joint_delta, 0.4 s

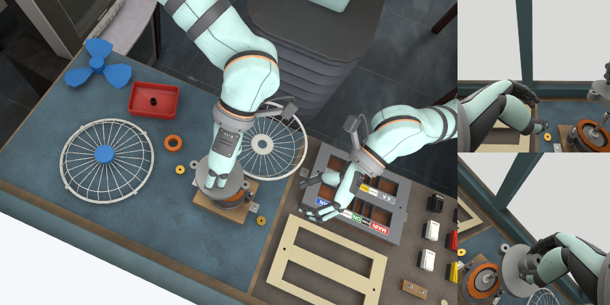R joints 100 38 -102 98 76 -71 117, 535 -40 216, 0 0 -100, 100 0 0, 25, tips 13 20 104, 20 57 105, 5 58 105. L joints 24 38 -30 116 39 -68 106, 504 124 181, 25 -65 -71, -94 -35 0, 32, tips 13 -17 104, 20 -62 105, 5 -62 105. Torso joints 297. Base. Camera 714 -15 756, -38 -5 -93, -38 92 11

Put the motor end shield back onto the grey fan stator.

R499457489516490468576485t502526491i498487496m500487495 L500500500499499501500500t500500500i500500500m500500500 B500500500
